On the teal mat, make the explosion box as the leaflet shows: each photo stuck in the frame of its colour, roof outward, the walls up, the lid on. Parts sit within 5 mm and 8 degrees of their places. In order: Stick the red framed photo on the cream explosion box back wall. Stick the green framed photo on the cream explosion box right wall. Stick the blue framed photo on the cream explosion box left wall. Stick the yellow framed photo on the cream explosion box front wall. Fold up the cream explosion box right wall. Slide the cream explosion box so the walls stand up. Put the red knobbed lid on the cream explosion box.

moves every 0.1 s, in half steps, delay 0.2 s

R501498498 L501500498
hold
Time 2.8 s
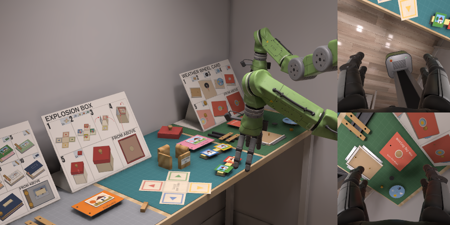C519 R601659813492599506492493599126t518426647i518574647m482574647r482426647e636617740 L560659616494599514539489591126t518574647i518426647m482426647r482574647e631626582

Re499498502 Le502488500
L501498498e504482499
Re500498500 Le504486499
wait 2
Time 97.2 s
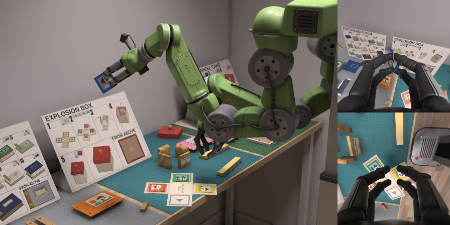C519 R533675669493599508577511438012t518486647i518514647m482514647r482486647e610639663 L450598640426557536543500590000t518505646i518493646m482493646r482505646e538625600

R514462548504566516500
R513462546502566518500
R513462546500566518500
R513464544500564518500e505496505
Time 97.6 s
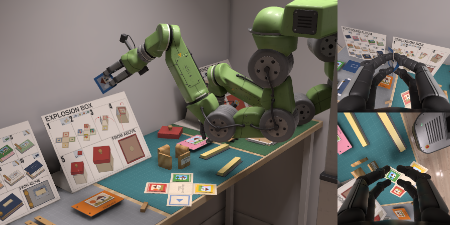C519 R535666680488598515536518409012t518486647i518514647m482514647r482486647e614635665 L450598640426557536543500590000t518505646i518493646m482493646r482505646e537625600

R510464543498564519500
R510466541499564521500
R510464541497564523500e505498503
R509464539496564526500e501502504
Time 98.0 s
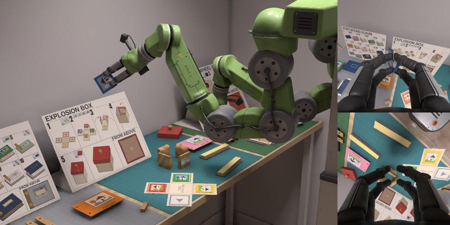C519 R538658690483596522486520403012t518486647i518514647m482514647r482486647e616633666 L450598640426557536543500590000t518505646i518493646m482493646r482505646e537625600

R509464539496564526500e499500504
R507464537496564526500e499496504
R507466537494562526500e495502505
R507464537493560529500e495502505 Le504494499
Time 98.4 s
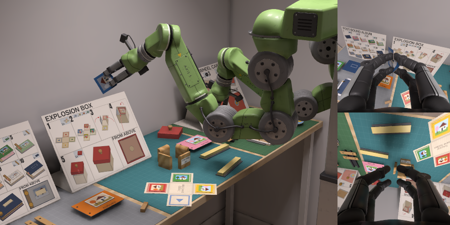C519 R539651699478593529440510421012t518486647i518514647m482514647r482486647e617633667 L450598640426557536543500590000t518505646i518493646m482493646r482505646e537626601

R507464539493562531500e498500507
R507464537491562531500e494502508
R509466537491560531500e494502508
R507464537492558533500e498496507
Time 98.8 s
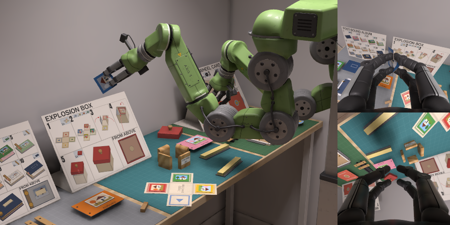C519 R540643707474590535410491457012t518486647i518514647m482514647r482486647e616633668 L450598640426557536543500590000t518505646i518493646m482493646r482505646e537625600

R507464537490558533500e496498507 Lt501487493i499519490m499515493r499483491
R509466537488558534500
R507466537488556536500
R507464537487556538500
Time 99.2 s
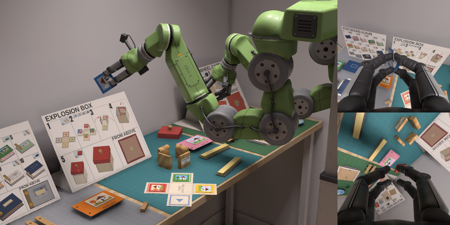C519 R541636716469586541406466500012t518486647i518514647m482514647r482486647e615632669 L450598640426557536543500590000t519505646i518493646m482493646r482505646e537625600

R509466537487556538500
R509464539487554538500
R510466541485552539500
R512466542485552541500
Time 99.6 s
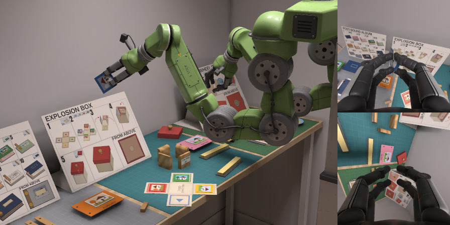C519 R543628724465581547427445541012t518486647i518514647m482514647r482486647e615630671 L450598640426557536543500590000t519505646i518493646m482493646r482505646e537625600

R515466544484552543500
R515466544484552543500
R517466545484550543500
R518466547482548544500
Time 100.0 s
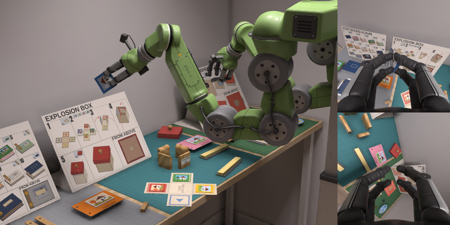C519 R545621734461576552468436570012t518486647i518514647m482514647r482486647e616628673 L450598640426557536543500590000t519505646i518493646m482493646r482505646e537625600

R520466549482548545500
R523466552482546545500
R523466554480546546500
R524464558479544548500
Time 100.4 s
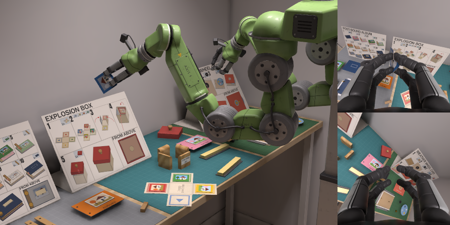C519 R548614744457570558517444581012t518486647i518514647m482514647r482486647e616626676 L450598640426557536543500590000t519505646i518493646m482493646r482505646e537625600

R525462560479542548500
R528458565480542546500
R526458566480538544500
R524464558484530537500
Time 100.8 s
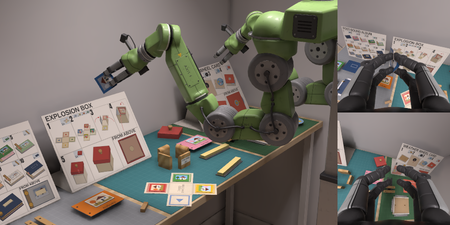C519 R553606757454563562559470575012t518486647i518514647m482514647r482486647e617624680 L450598640426557536543500590000t519505646i518493646m482493646r482505646e537625600

R521472544490522527500
R512482524496512515500
hold
hold
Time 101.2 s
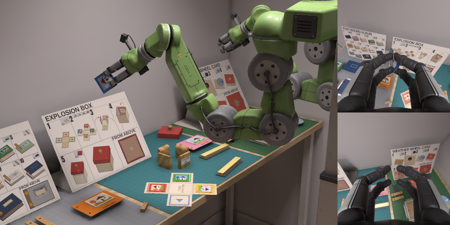C519 R558598770452558565580498561012t518486647i518514647m482514647r482486647e616621687 L450598640426557536543500590000t519505646i518493646m482493646r482505646e537625600

hold
hold
hold
hold
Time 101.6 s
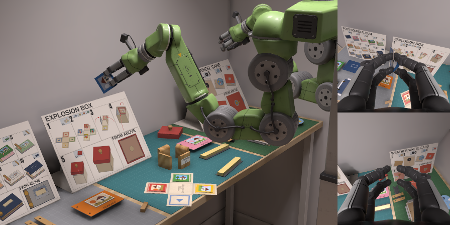C519 R558597771452557566581500559012t518486647i518514647m482514647r482486647e616620688 L450598640426557536543500590000t519505646i518493646m482493646r482505646e537625600

R501498498
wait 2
R501500498
hold
B500498502
B501491510
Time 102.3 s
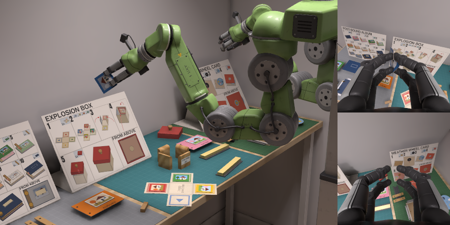C519 R558598770452557566581500559012t518486647i518514647m482514647r482486647e616620687 L450598640426557536543500590000t519505646i518493646m482493646r482505646e537625600

B501482521
B502472532
B503463541
B504456549
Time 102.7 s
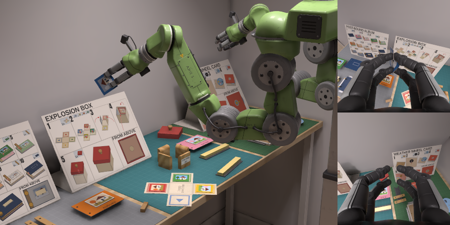C519 R554597771449557564578499563012t518486647i518514647m482514647r482486647e616621690 L451599636425557533540499592000t519505646i518493646m482493646r482505646e540625601

B504450557
B505444564
B506440568
B507438571
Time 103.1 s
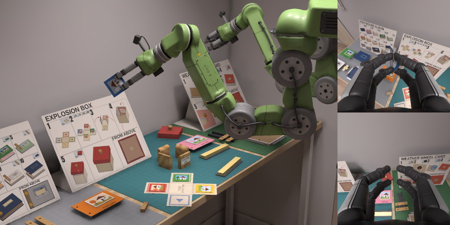C519 R542598777440557555567500574012t518486647i518514647m482514647r482486647e615621705 L461598628421557521525500597000t519505646i518493646m482493646r482505646e552625606

B507438571
B506438571
B506440568
B506444563
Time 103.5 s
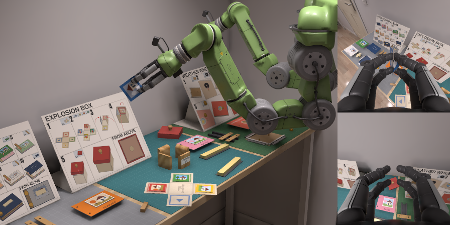C519 R522598781429557541550500586012t518486647i518514647m482514647r482486647e609620725 L475598618418557503504500600000t519505646i518493646m482493646r482505646e569625615

B505449558
B504456551
B503464541
B502472531
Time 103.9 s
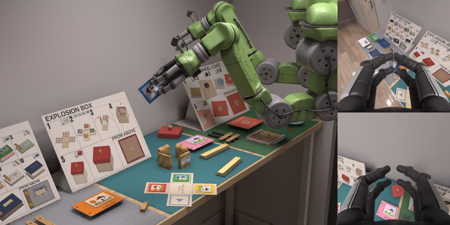C519 R505598781423557527534500594012t518486647i518514647m482514647r482486647e601620743 L489598612419557488485500599000t519505646i518493646m482493646r482505646e582625627

B501481522
B500491511
hold
Lt499487493
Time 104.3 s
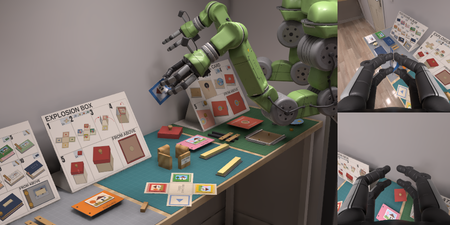C519 R497598780421557521525500597012t518486647i518514647m482514647r482486647e595620751 L496598610420557481477500597000t519505646i518493646m482493646r482505646e588625634

hold
hold
hold
hold
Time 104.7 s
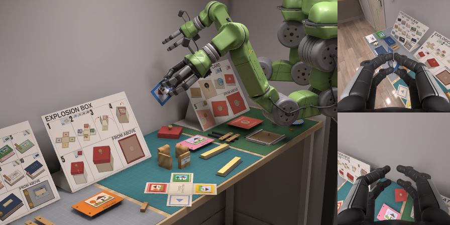C519 R498597778421557521525500597012t518486647i518514647m482514647r482486647e595620751 L496598609420557481477500597000t519505646i518493646m482493646r482505646e588625634

hold
hold
hold
L506528507497500495500
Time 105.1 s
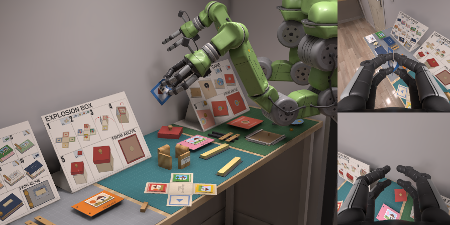C519 R498598779421557521525500597012t518486647i518514647m482514647r482486647e595621751 L496598610420557481477500597000t519505646i518493646m482493646r482505646e588625634

L506558517495500487500
L508584525491500480500
L509602529487500472500
L509612531483500465500
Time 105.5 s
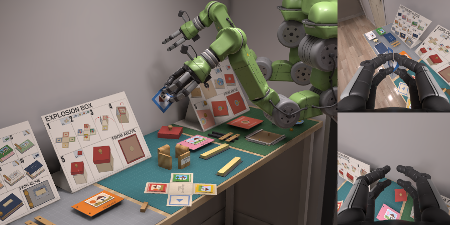C519 R498598779421557521525500597012t518486647i518514647m482514647r482486647e595621751 L497607612424562479477504597000t519505646i518493646m482493646r482505646e590628636

L509614531482500459500
L510614533481500455500
L510614533480500453500
L508614533480500453500
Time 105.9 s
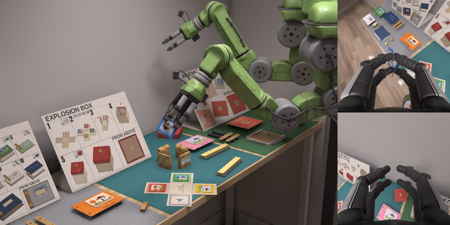C519 R498598779421557521525500597012t518486647i518514647m482514647r482486647e595620751 L499632618443576470481523595000t519505646i518493646m482493646r482505646e594633641

L508614531483502455500
L509616531485502456500
L509614531486502458500
L509610531489502464500
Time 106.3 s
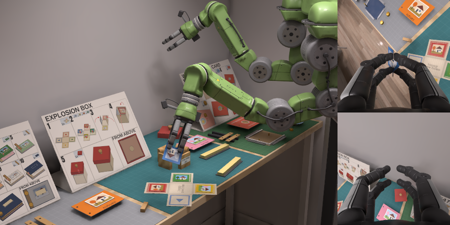C519 R497598779421557521525500597012t518486647i518514647m482514647r482486647e595621751 L501657625471586459492541591000t519505646i518493646m482493646r482505646e591635645

L509602529491502471500
L508582523495502481500
L506558517497500488500
L506528507499500494500
